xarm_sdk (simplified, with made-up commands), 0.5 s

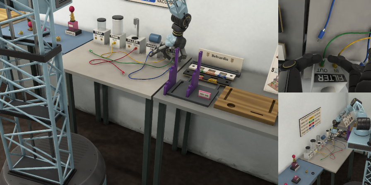R 531 -550 36, 15 13 -98, 0 99 14, 15, tips 0 -20 158, 30 124 157, 0 18 160, -30 124 157. Camera -1152 -865 830, 82 25 -52, 31 -95 3
arm.set_servo_cartesian([530.9, -549.8, 36.0, 172.1, 8.6, 178.6])
arm.set_gripper_position(82)
arm.move_thumb(0.0, -20.0, 157.6)
arm.move_index(30.3, 124.1, 156.7)
arm.move_middle(0.0, 18.0, 160.0)
arm.move_ring(-30.3, 124.4, 157.1)

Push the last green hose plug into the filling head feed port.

arm.set_servo_cartesian([526.1, -548.2, 64.3, 175.5, 9.0, 179.4])
arm.set_gripper_position(109)
arm.move_thumb(0.0, -22.4, 157.7)
arm.move_index(30.3, 124.1, 157.2)
arm.move_middle(0.0, 20.0, 160.0)
arm.move_ring(-30.3, 125.5, 156.7)
